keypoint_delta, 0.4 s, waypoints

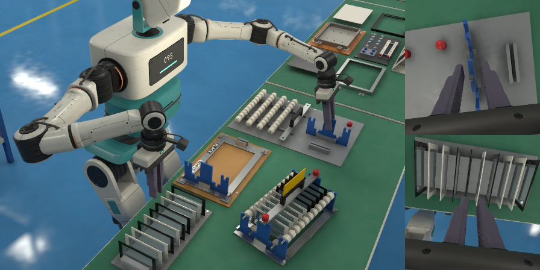R -107 942 1000, 0 100 0, -51 0 -86, 15. L 515 1042 1492, 21 97 -12, -51 0 -86, 30. Base. Camera 1116, 2 60 80, 100 -3 0

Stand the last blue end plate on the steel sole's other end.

R500500500 L500500500515500526485500475 B500500500
